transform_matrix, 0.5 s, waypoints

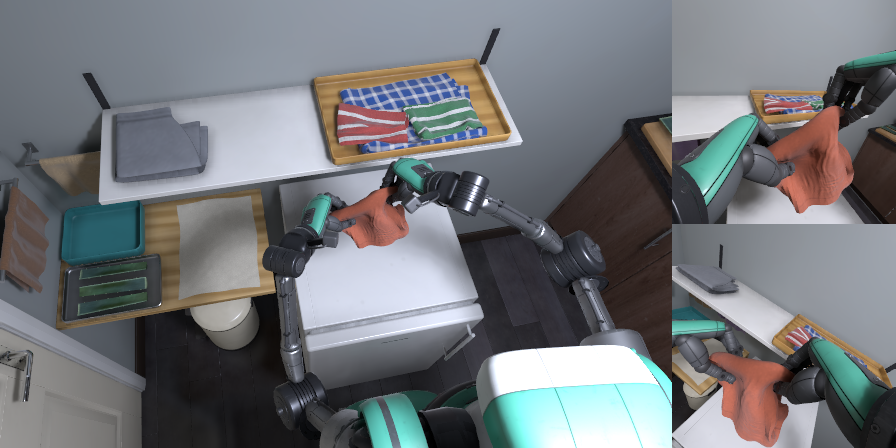R 502 86 521, 11 28 -95, 96 21 17, 2, tips 15 37 125, 22 55 127, 3 53 126, -12 47 122, -28 48 109. L 497 166 468, 15 -75 -65, -97 3 -25, 4, tips 13 -31 125, 19 -50 125, 4 -49 127, -13 -47 122, -27 -78 109. Base. Camera 18 328 1360, 45 -12 -88, -19 -98 4
right matrix: -0.249 0.962 0.107 0.502 0.936 0.211 0.283 0.086 0.250 0.171 -0.953 0.521; gripper: 0.002; thumb: 0.015 0.037 0.125; index: 0.022 0.055 0.127; middle: 0.003 0.053 0.126; ring: -0.012 0.047 0.122; little: -0.028 0.048 0.109
left matrix: -0.210 -0.967 0.146 0.497 -0.665 0.032 -0.747 0.166 0.717 -0.254 -0.649 0.468; gripper: 0.004; thumb: 0.013 -0.031 0.125; index: 0.019 -0.050 0.125; middle: 0.004 -0.049 0.127; ring: -0.013 -0.047 0.122; little: -0.027 -0.078 0.109
base: 0.000 0.000 0.000

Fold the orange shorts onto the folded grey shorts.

right matrix: -0.251 0.961 0.114 0.502 0.936 0.212 0.280 0.086 0.245 0.177 -0.953 0.522; gripper: 0.000; thumb: 0.018 0.062 0.115; index: 0.020 0.038 0.120; middle: 0.004 0.045 0.122
left matrix: -0.207 -0.968 0.143 0.498 -0.783 0.076 -0.617 0.177 0.587 -0.239 -0.774 0.484; gripper: 0.000; thumb: 0.017 -0.055 0.116; index: 0.020 -0.038 0.121; middle: 0.005 -0.041 0.123; ring: -0.012 -0.046 0.121; little: -0.027 -0.077 0.109
